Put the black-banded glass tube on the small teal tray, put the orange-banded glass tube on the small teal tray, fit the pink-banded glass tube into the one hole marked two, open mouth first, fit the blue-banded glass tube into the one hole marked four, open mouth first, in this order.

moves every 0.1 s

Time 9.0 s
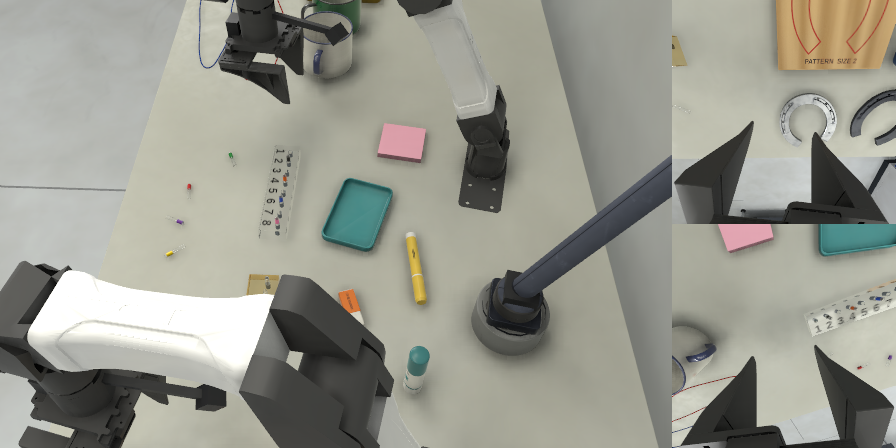C553 R482674454502600499476500403075 L448675310503600500476500403075

R500500500500500500460
R500500496500498500460
R499500488500496501460
R499503478501492502480
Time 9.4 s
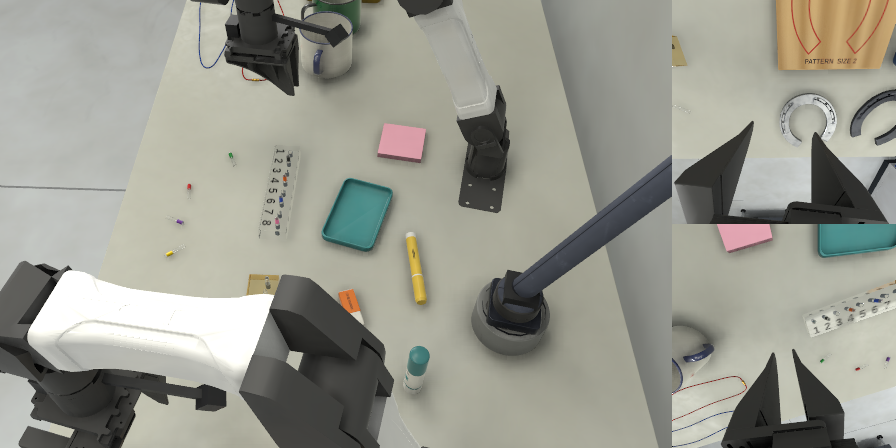C553 R482674452502600499479499402020 L448675310503600500476500403075

R498507467502488502500
R497512461502486503500
R496518461502486503500
R497521467501488503500
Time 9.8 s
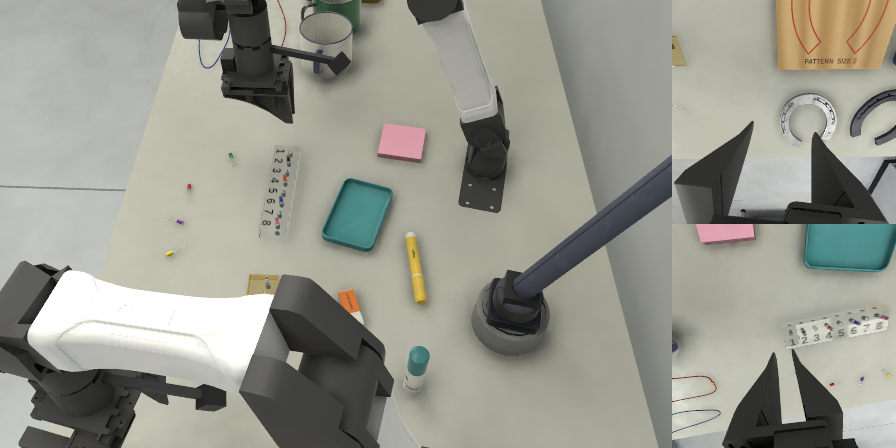C553 R480679439499600501495501400020 L448675310503600500476500403075

R498522474501490502500
R499519482501493502500
R500514489
R500510494
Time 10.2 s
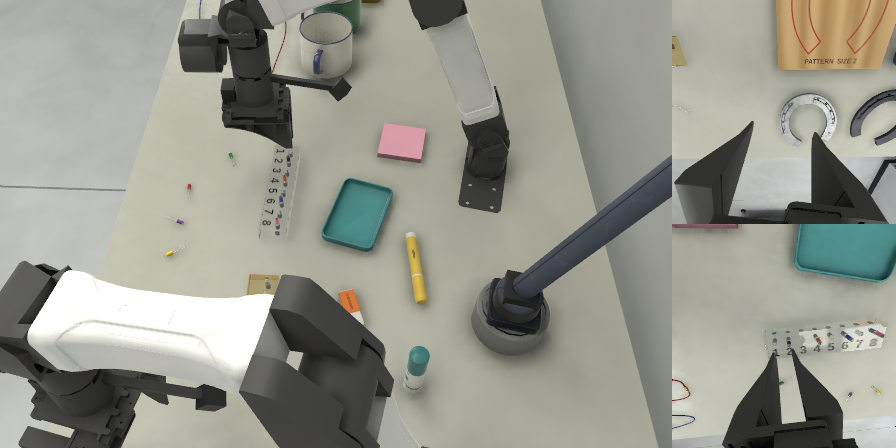C553 R480686433497600501502501400020 L448675310503600500476500403075

R500506497
hold
R500501499
hold
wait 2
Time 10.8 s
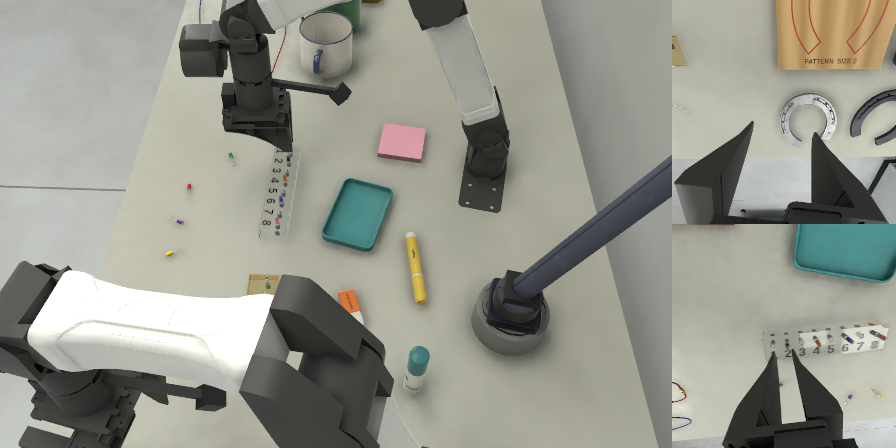C553 R480687432497600501502501400020 L448675310503600500476500403075

R500503499501499501500
R500507498502498501500
R500509497502497501500
R499509497501497502500
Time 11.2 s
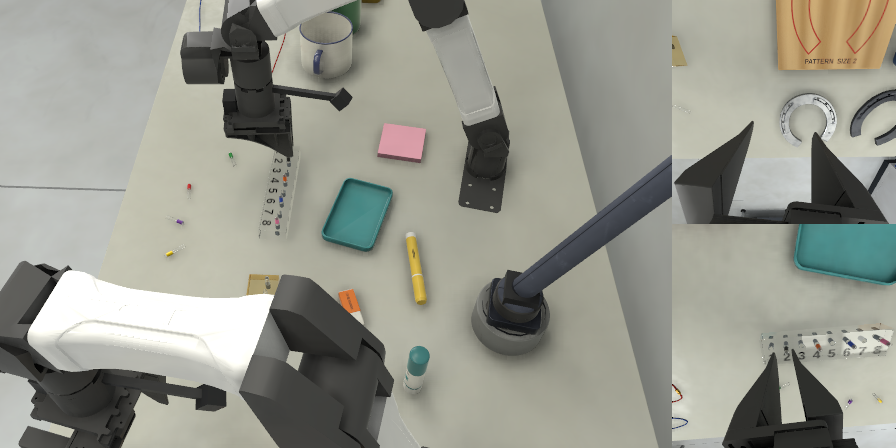C553 R480689431496600503505503400020 L448675310503600500476500403075

R498510497501498502500
R499512498501499501497
R499510499501499501496
R500509500
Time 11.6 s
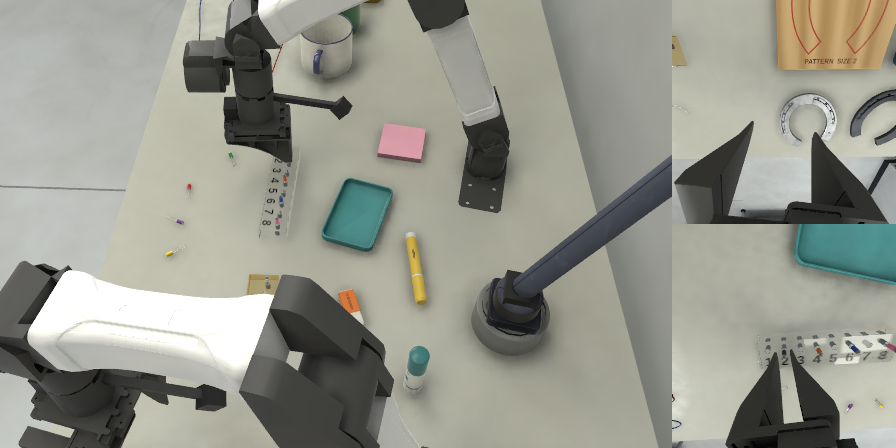C553 R479693431494600503506504400016 L448675310503600500476500403075

R501506500500500500497
R501504499
R501503498500499499497
hold
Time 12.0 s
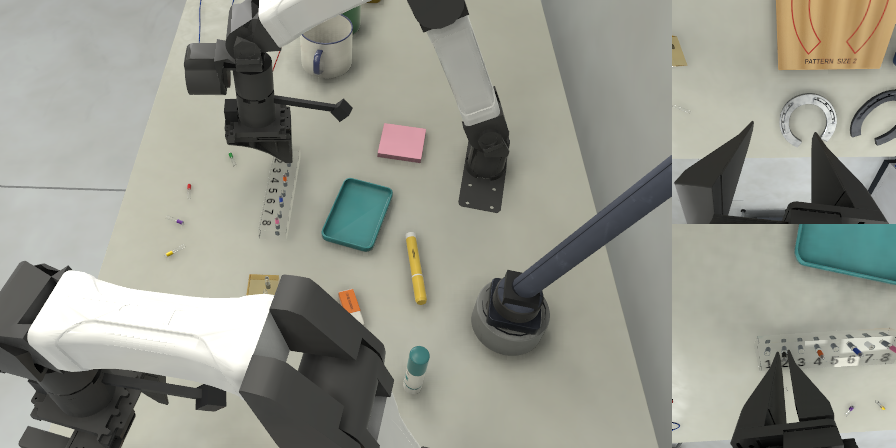C553 R479693431494600503506503400010 L448675310503600500476500403075

R500502500501500499497
hold
R500502500500500500497
hold
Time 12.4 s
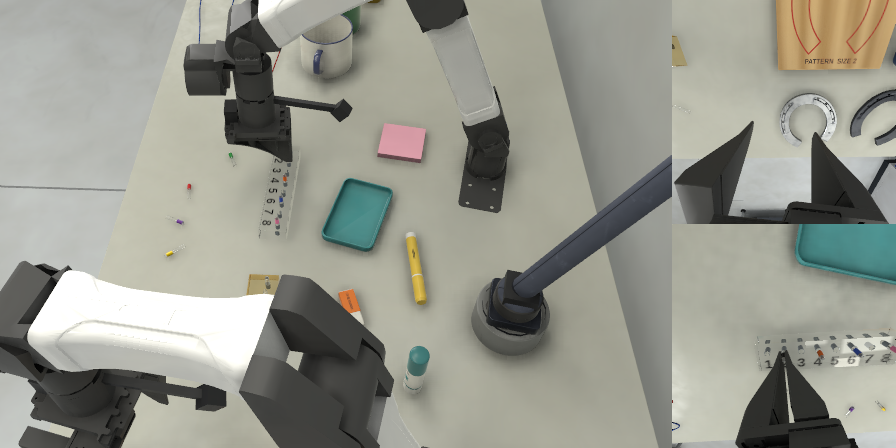C553 R479693431494600503506504400004 L448675310503600500476500403075

hold
R501500499
R501498500
R500493500500500499508
R500487499500499500500
R499482499
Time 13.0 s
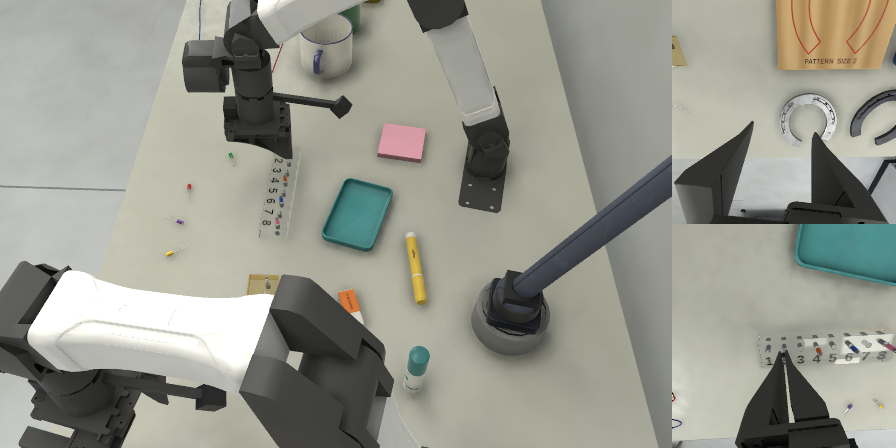C553 R480691431495600503506504400005 L448675310503600500476500403075

R500481499
R505484496500498500500
R512488492500495500500
R521492484500492501500
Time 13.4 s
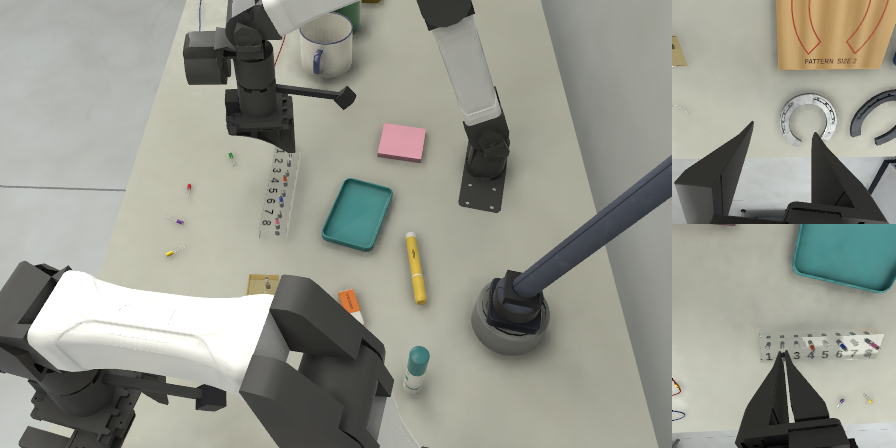C553 R482687429495600503509504401005 L448675310503600500476500403075

R532495477500488501500
R539498473500486500500
R542499472500485500500
R541501474500485500500
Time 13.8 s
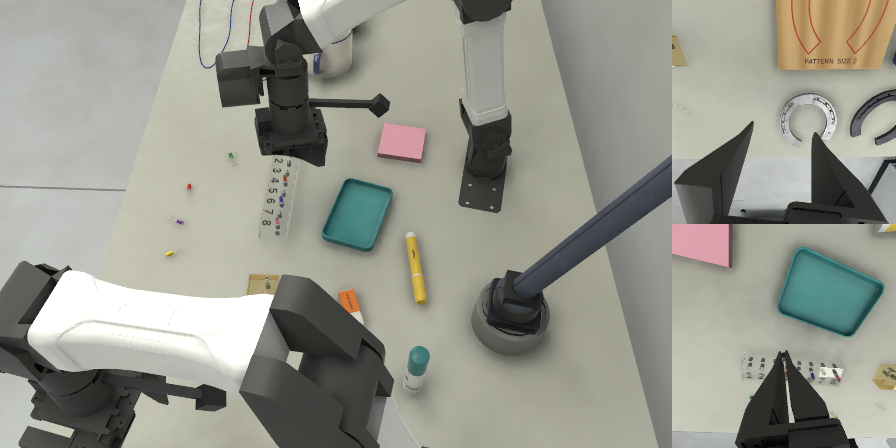C553 R495686420494600502525503403005 L448675310503600500476500403075

R538503475500485500500
R534505478500487500500
R530507482500489500500
R523507486500492500500
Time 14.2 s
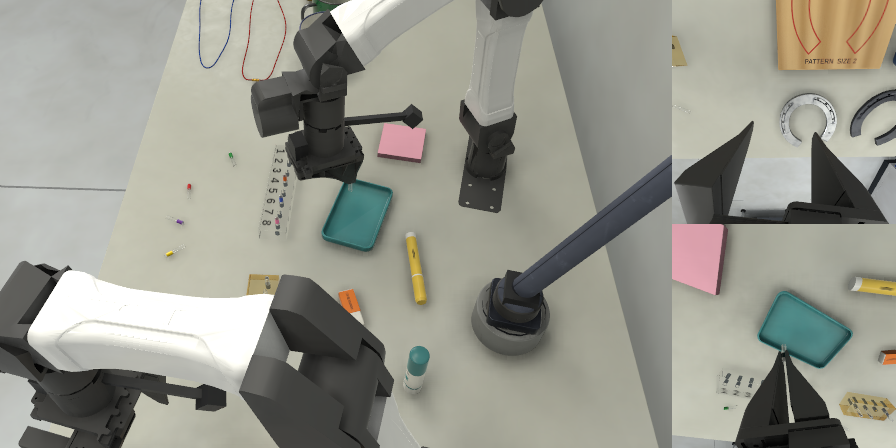C553 R506687412494600501539503408005 L448675310503600500476500403075

R517506490500494500500
R510505493
R506504496
hold
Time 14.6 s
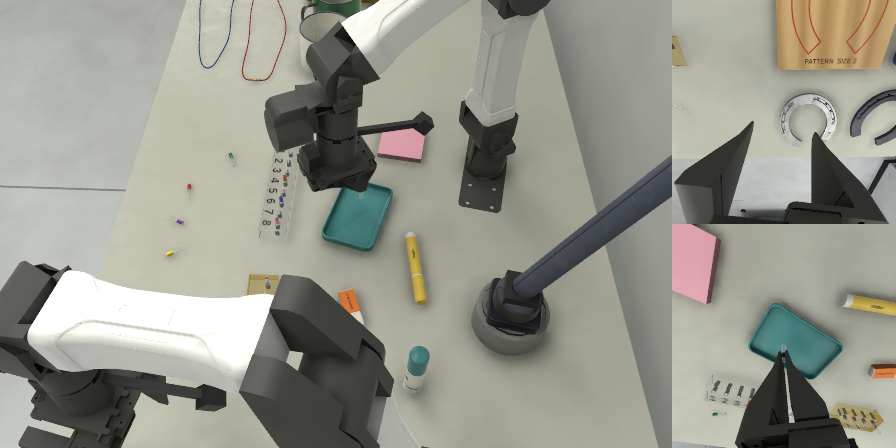C553 R510689410495600501542503409005 L448675310503600500476500403075

hold
R500500499
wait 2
R501505499
R501511498
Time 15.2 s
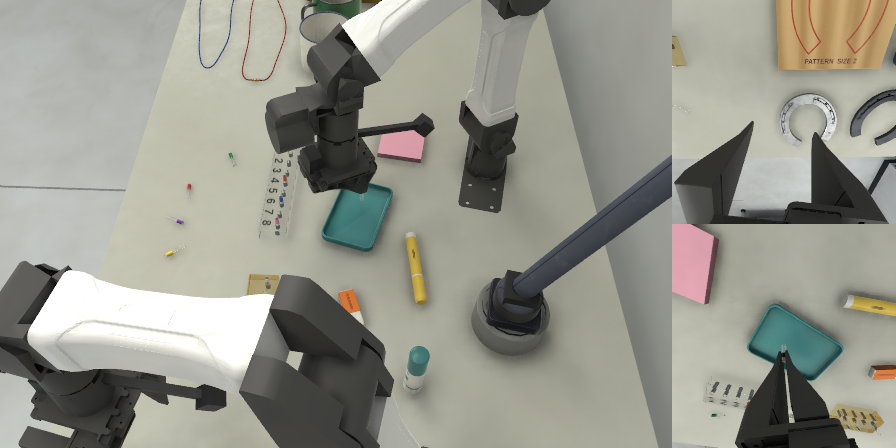C553 R510690410495600501543503410005 L448675310503600500476500403075

R500514499
R500514499
R501511499
R501509500
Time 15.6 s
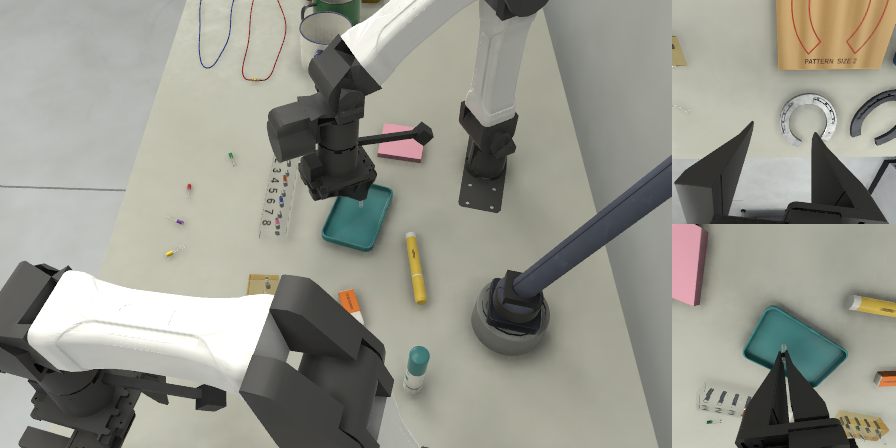C553 R510694410494600501542503410005 L448675310503600500476500403075

R501506500
hold
hold
R501506500500500500515
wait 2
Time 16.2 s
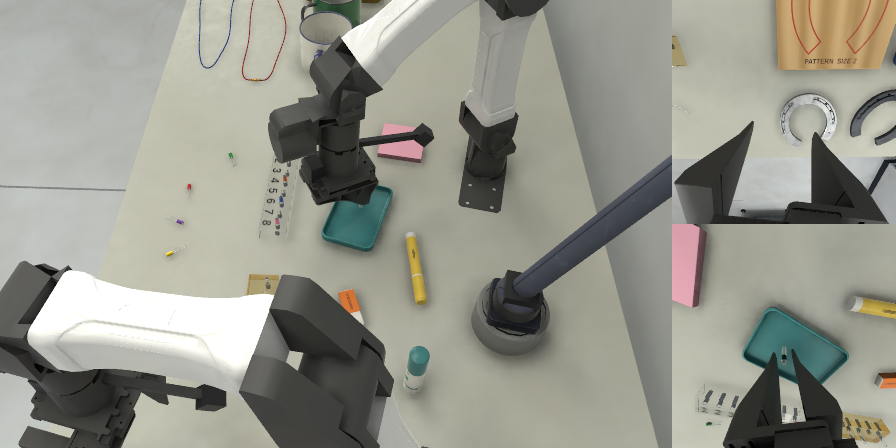C553 R510695410494600501542503410020 L448675310503600500476500403075

hold
R500501500
R500498500
R500492499
R500483499
R494478500
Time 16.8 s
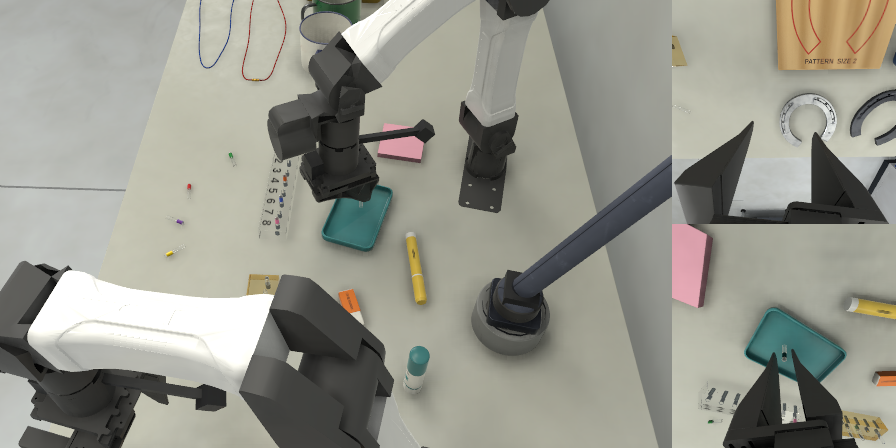C553 R510692410495600501542503409020 L448675310503600500476500403075

R487480503499502501500
R476486507499505501500
R464493513500509500500
R455498516500511500500
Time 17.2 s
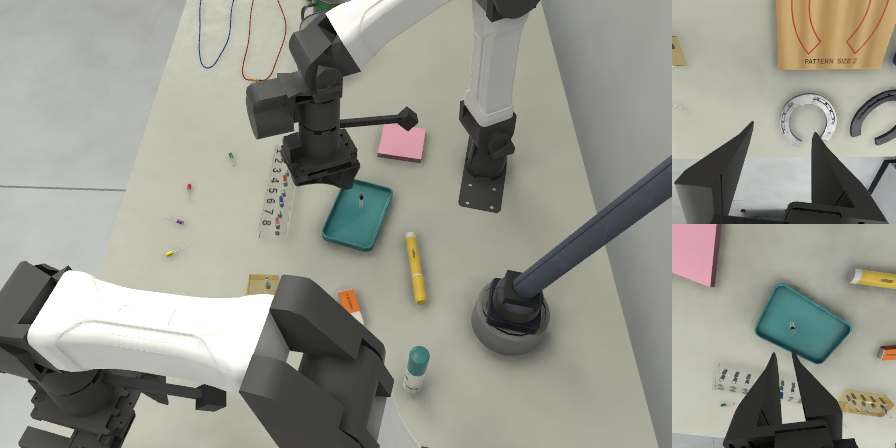C553 R501687413494600501536503407020 L448675310503600500476500403075

R450500517500512499500
R451500517500512499500
R456501516500511499500
R465502513500509500500
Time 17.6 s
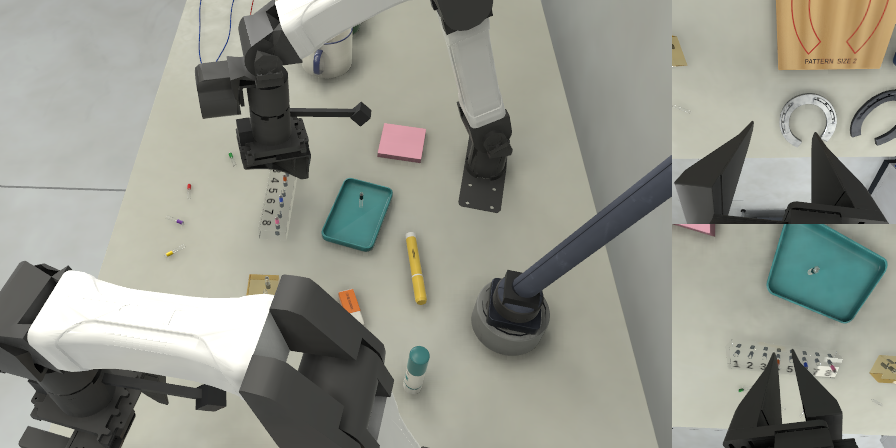C553 R485687418494600502523503403020 L448675310503600500476500403075

R474503509500507500500
R482504506
R489504504500503499500
hold
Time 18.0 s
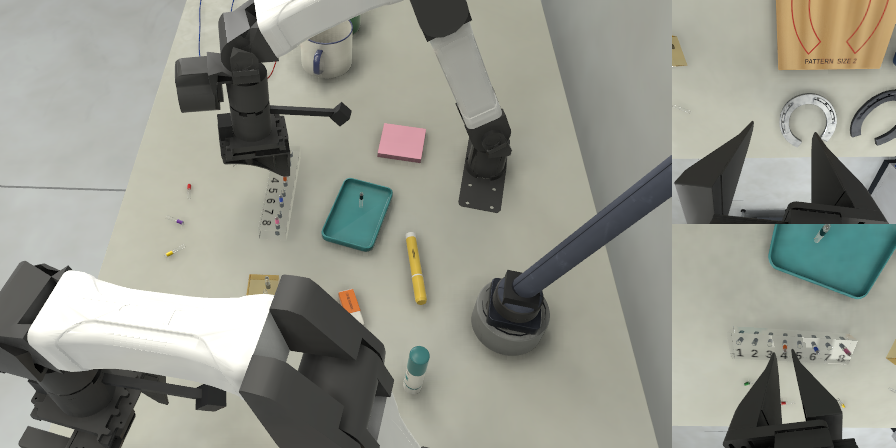C553 R479689420494600502519503402020 L448675310503600500476500403075

hold
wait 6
R500504500
R500507498
R501511498500500500500
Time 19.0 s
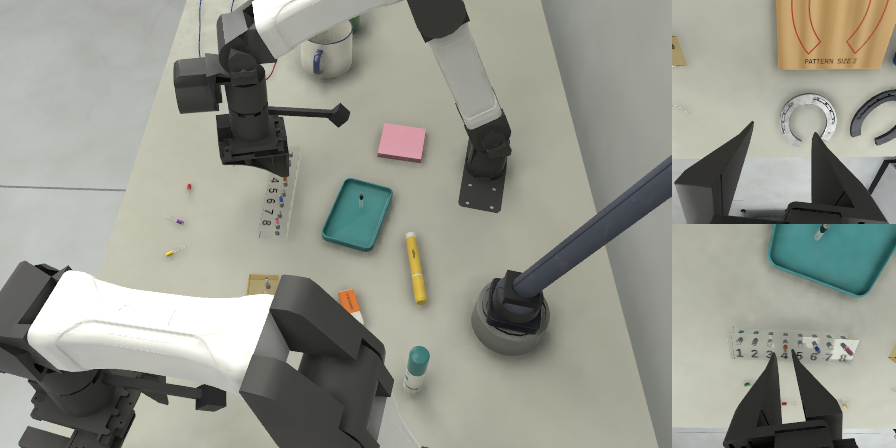C553 R478689420494600502519503402020 L448675310503600500476500403075

R502513499500500499497
R502513499500500499496
R501510499500500499497
hold
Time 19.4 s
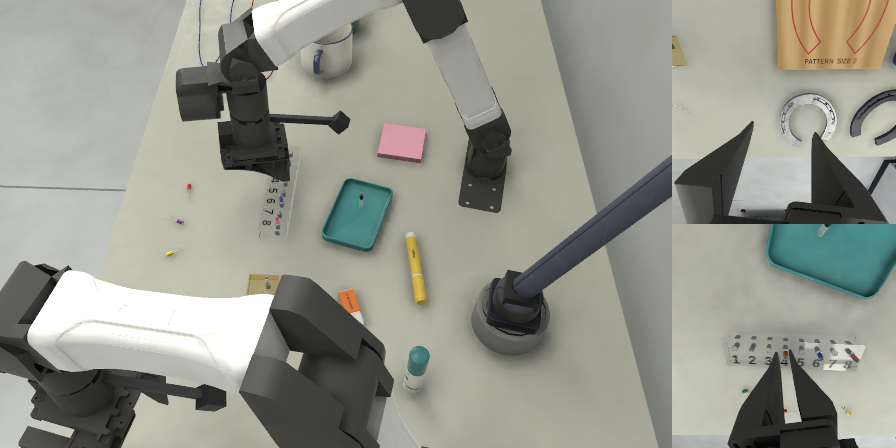C553 R479693420494600502519503402014 L448675310503600500476500403075

R501504499500500500497
hold
R501502499500500499497
hold
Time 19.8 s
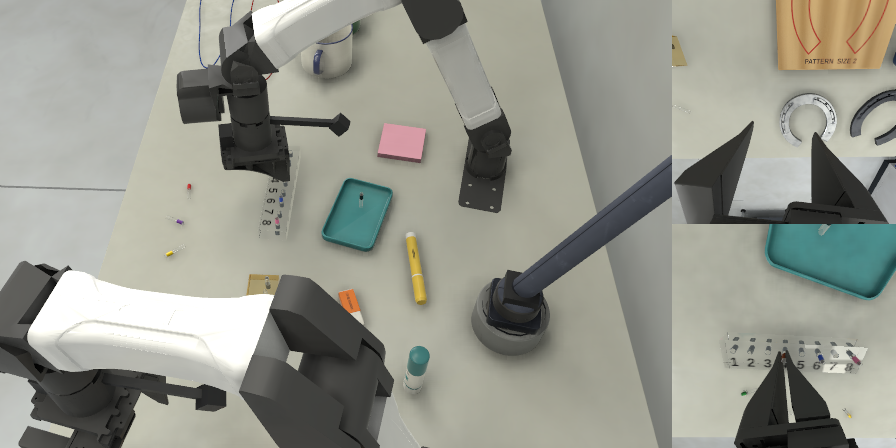C553 R479694420494600502518503402006 L448675310503600500476500403075

R500501499500500500497
R500500499
hold
hold
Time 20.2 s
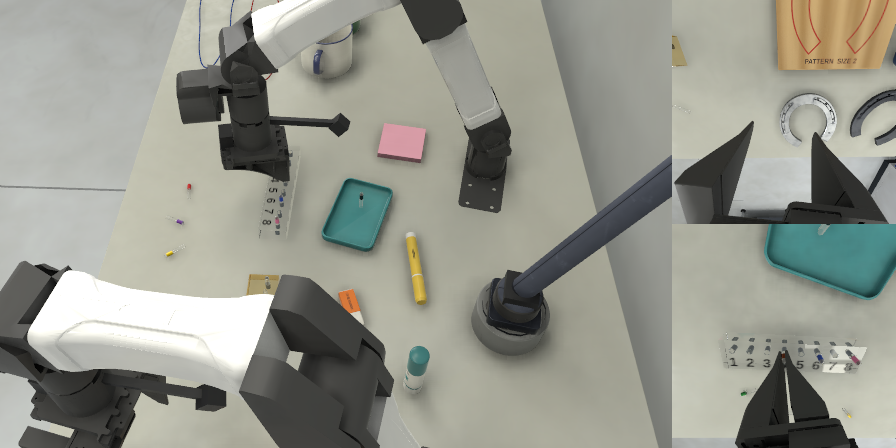C553 R479694420494600502519503402005 L448675310503600500476500403075

hold
R501499499500500500508
R501496499
R500491499
R500485498
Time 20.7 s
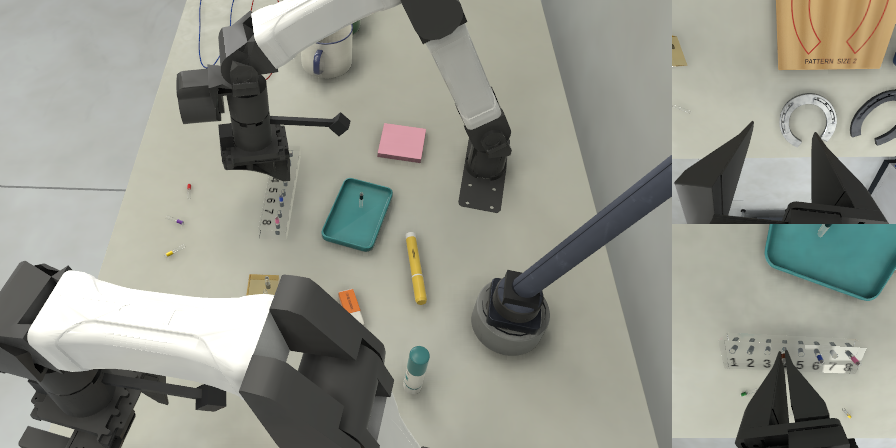C553 R479693420495600502519503402005 L448675310503600500476500403075

R499480498
R500480498500499501500
R506483494500497501500
R515488487500494500500
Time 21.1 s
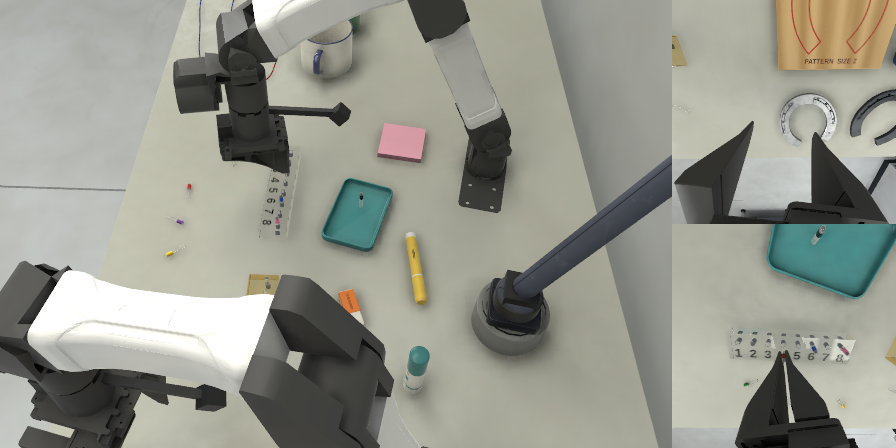C553 R479687419495600502520503402005 L448675310503600500476500403075

R526493479500490500500
R537497474500486500500
R545499472500484500500
R546499472500483500500
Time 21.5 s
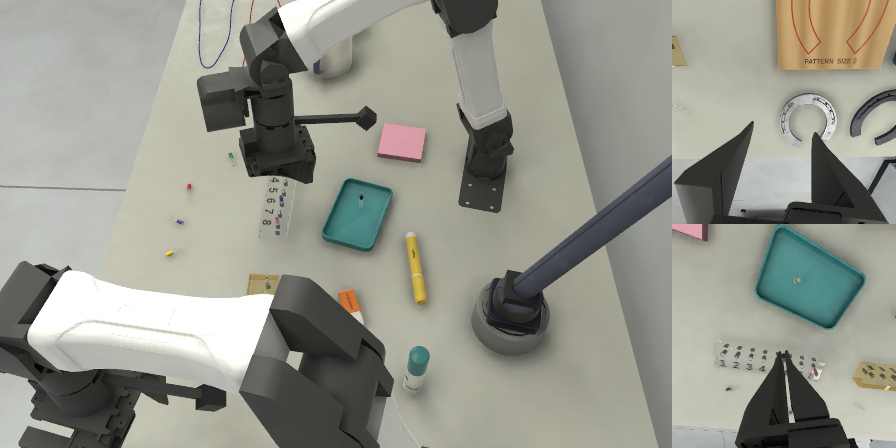C553 R490686410495600501533503406005 L448675310503600500476500403075

R542501474500484501500
R536503477500486501500
R528506481500489500500
R521507486500491500500
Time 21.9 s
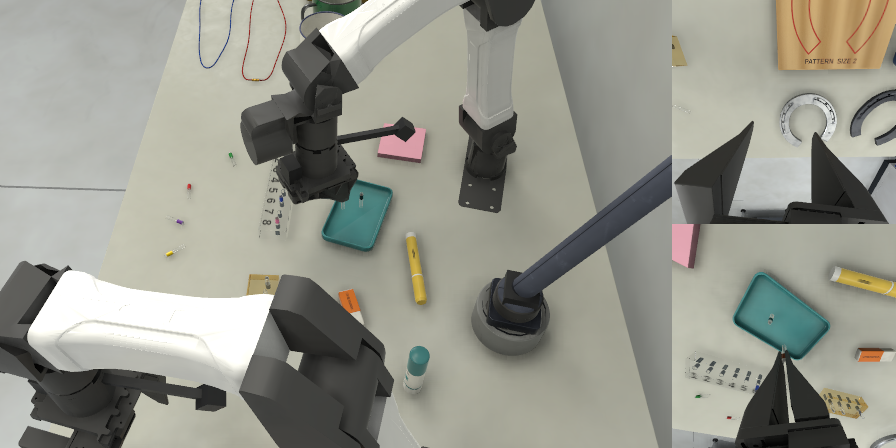C553 R503686402495600500549502413005 L448675310503600500476500403075

R513507490
R507506494500497501500
R503504497
R501502499
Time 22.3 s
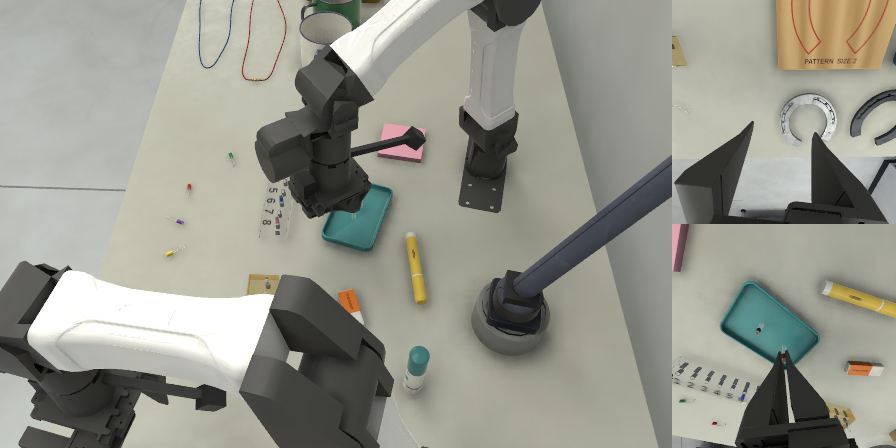C553 R507689399494600500553503415005 L448675310503600500476500403075

hold
hold
hold
R500505499
R500511499
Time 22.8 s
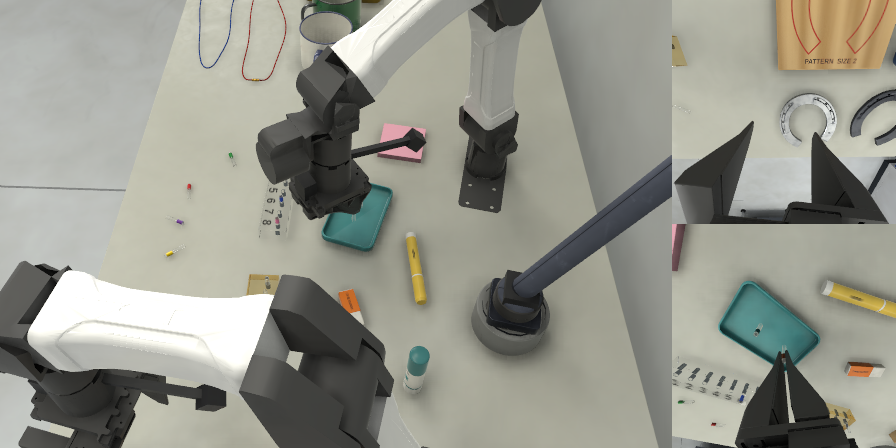C553 R507690399494600499553503415005 L448675310503600500476500403075

R500514499
R501515500
R501512500
R501509500
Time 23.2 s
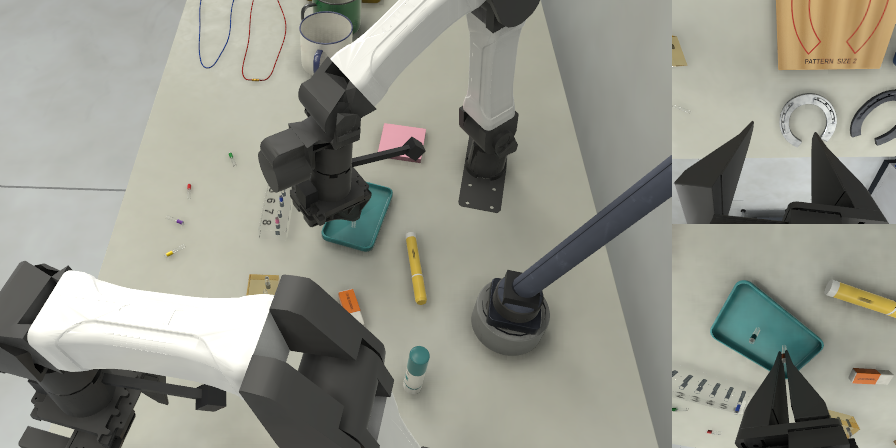C553 R507694399494600499553503415005 L448675310503600500476500403075

hold
R500505499
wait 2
R501505499501500499515
hold
R500505500
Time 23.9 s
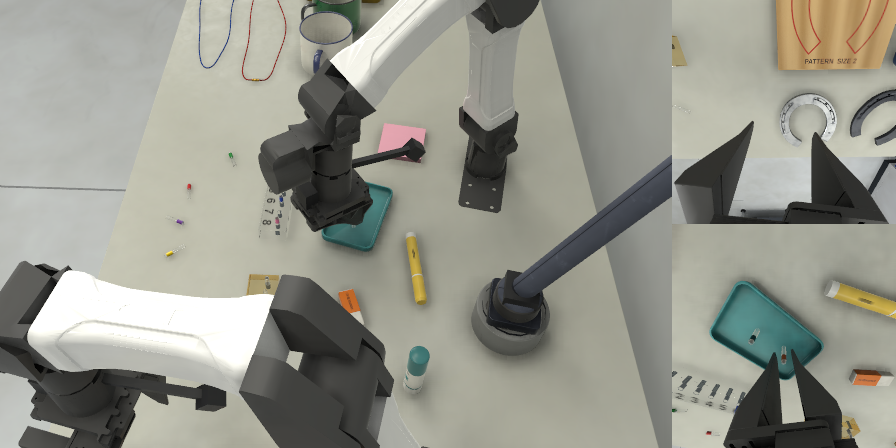C553 R507695399495600500553503415020 L448675310503600500476500403075

hold
R500501499
R500499499
R499495500
R500489500
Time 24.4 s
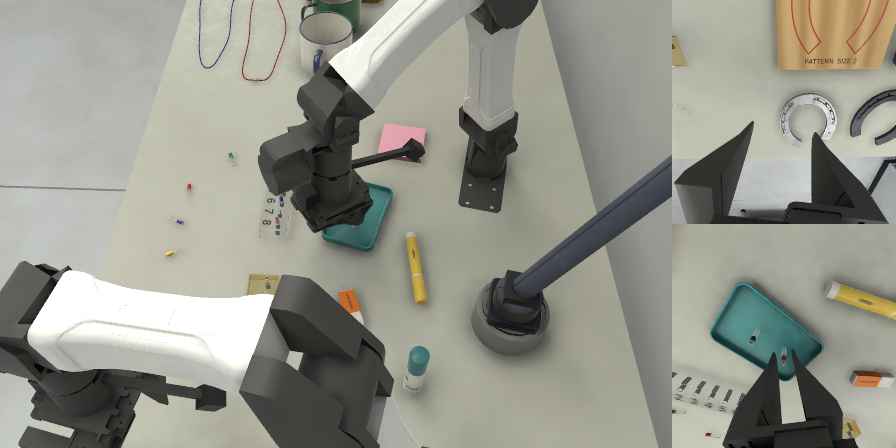C553 R507694399495600500553503415020 L448675310503600500476500403075

R496484498
R487480498500501501500
R475481497499503502500
R463487498500505501500
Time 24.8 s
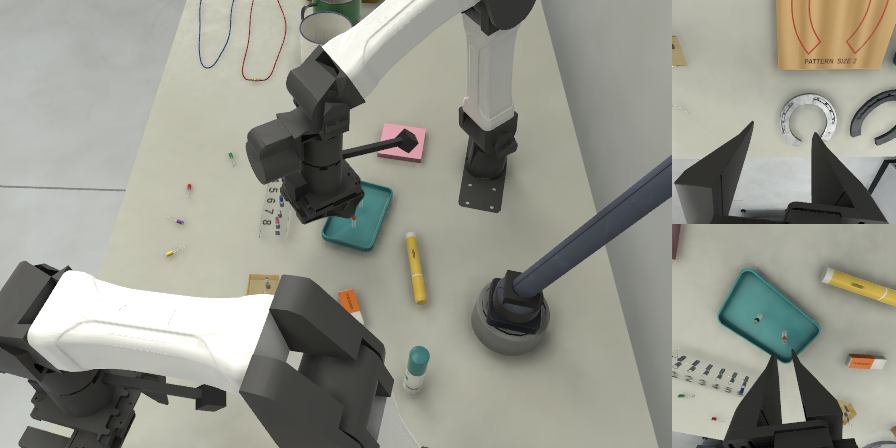C553 R502688398494600500551503414020 L448675310503600500476500403075

R456494499500506500500
R454498500500507499500
R455500500500507499500
R459501500501506500500
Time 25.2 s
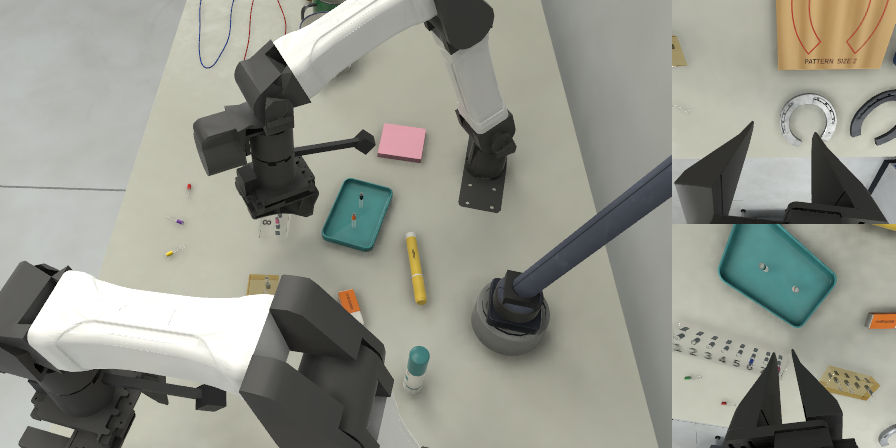C553 R486687398494600500544503410020 L448675310503600500476500403075

R466502500501505500500
R475503500500504499500
R482504500500503499500
R489504500
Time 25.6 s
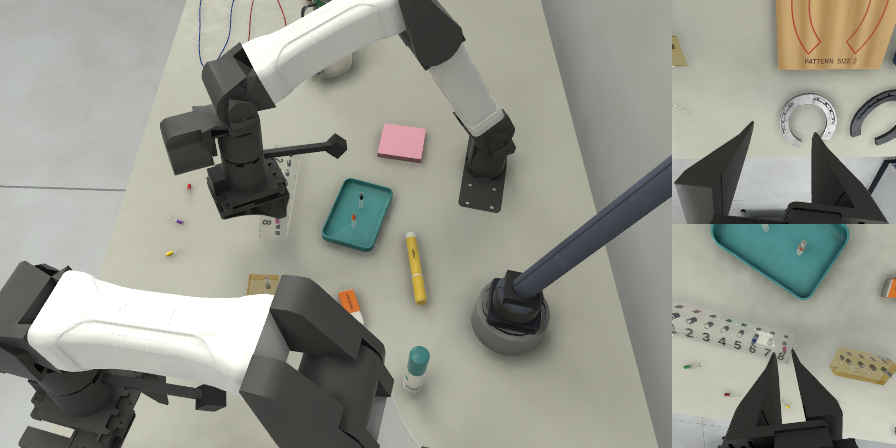C553 R477688398494600501541503409020 L448675310503600500476500403075

hold
R498502500
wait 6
R500505500
R500508499
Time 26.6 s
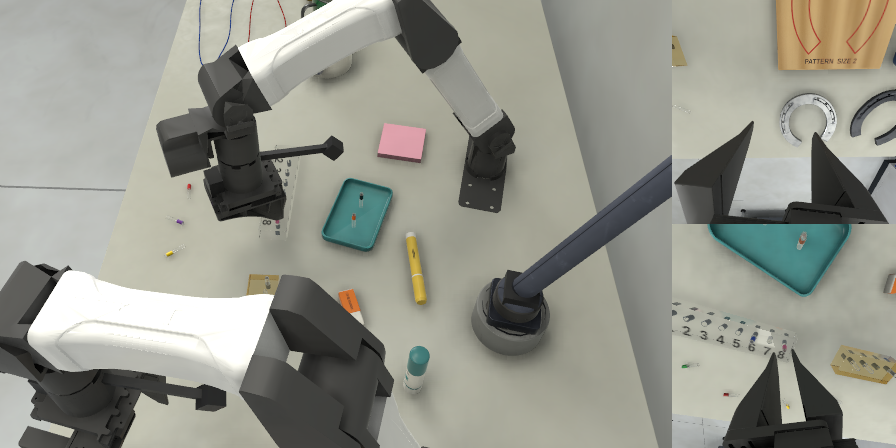C553 R477689397494600500541503409020 L448675310503600500476500403075

R500511500
R501513500500500499497
R501512500500500499496
R501510500
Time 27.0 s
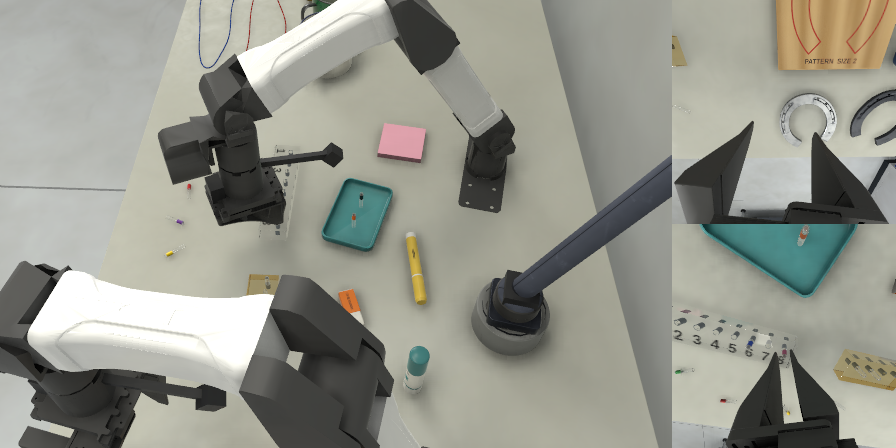C553 R477692397494600500541503409016 L448675310503600500476500403075

R501506500500500500497
hold
R501503500500500500497
hold
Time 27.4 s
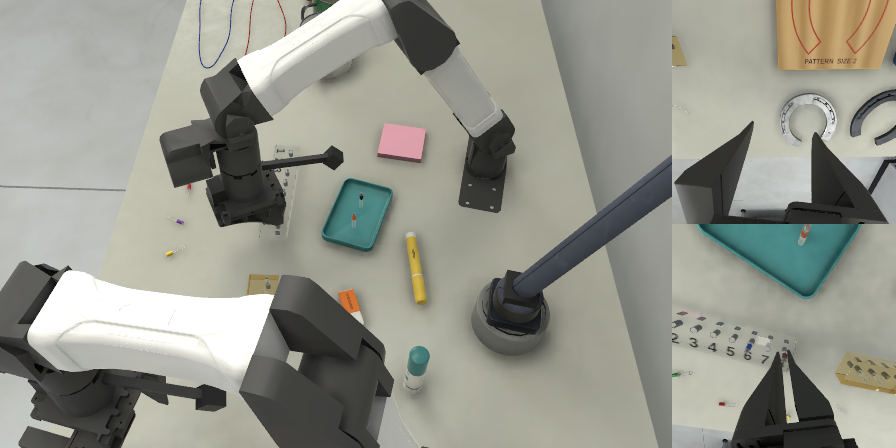C553 R477693397494600501541503409010 L448675310503600500476500403075

R500501500500500500497
hold
R500500498500500500497
R500500499
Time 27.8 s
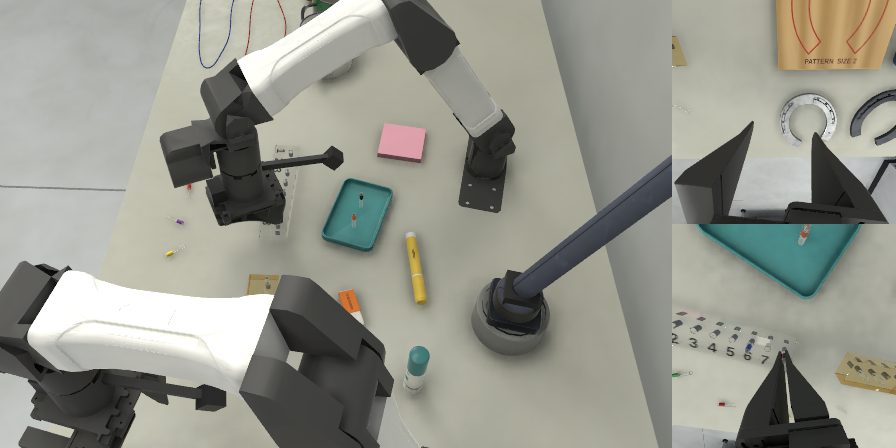C553 R477693397494600501541503409005 L448675310503600500476500403075

hold
R500500499500500500508
hold
R500499499
R500497499
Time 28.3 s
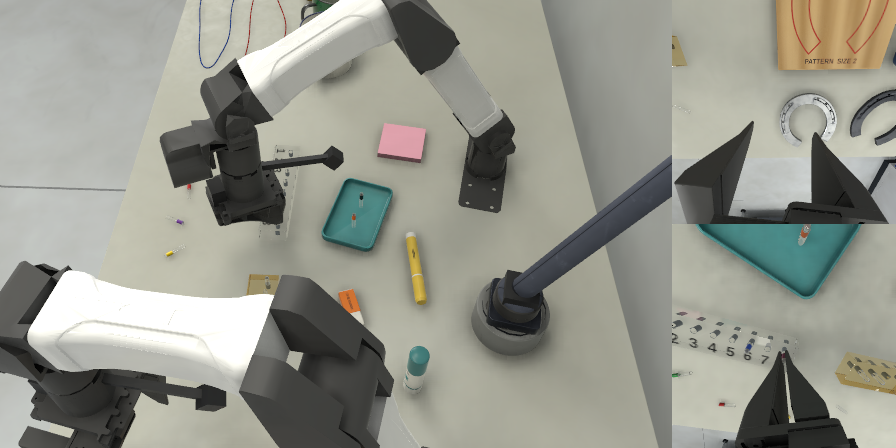C553 R477693397494600501541503409005 L448675310503600500476500403075

R500492499
R500486499
R500481499
R500477501
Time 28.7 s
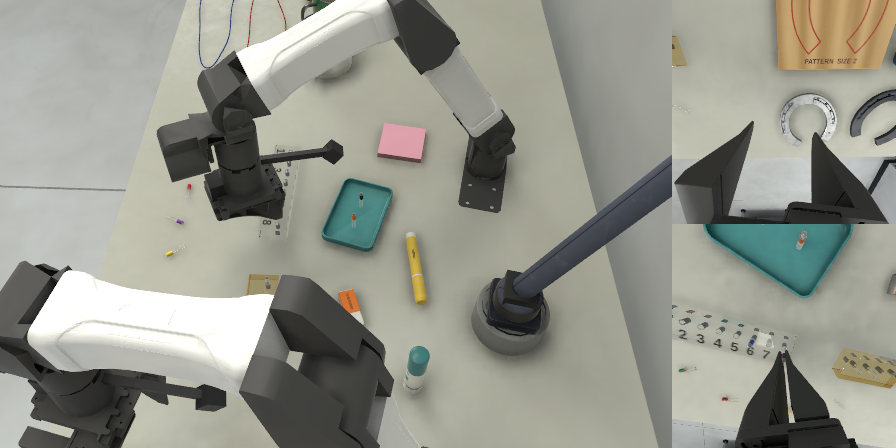C553 R477689397495600501540503409005 L448675310503600500476500403075

R501477508500503501500
R502478517500505501500
R501483532500510501500
R501487545499514501500
